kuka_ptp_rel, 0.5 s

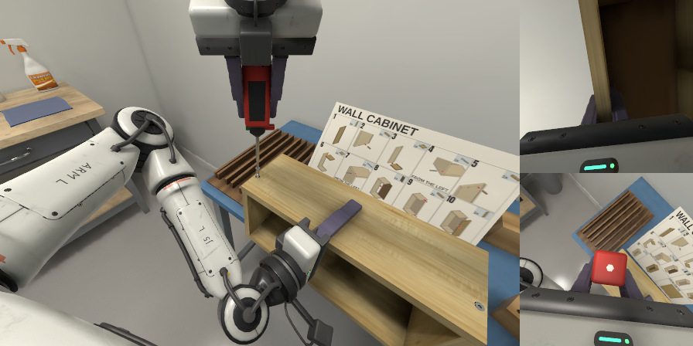R joints 126 -7 -89 72 -77 85 -119, 464 141 347, 41 14 -90, 33 -94 0, 42. L joints 86 15 -127 131 -29 -93 25, 433 -60 182, 85 -52 0, 0 0 -100, 16. Torso joints 395. Base. Camera 148 27 503, 70 24 -68, 33 -94 0

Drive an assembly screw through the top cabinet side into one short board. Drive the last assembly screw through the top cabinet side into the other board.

R: PTP_REL {A1 -0.22, A2 0.15, A3 -0.17, A4 0.50, A5 -0.19, A6 -0.28, A7 0.29}
R: GRIP(31.8)
L: GRIP(0.0)
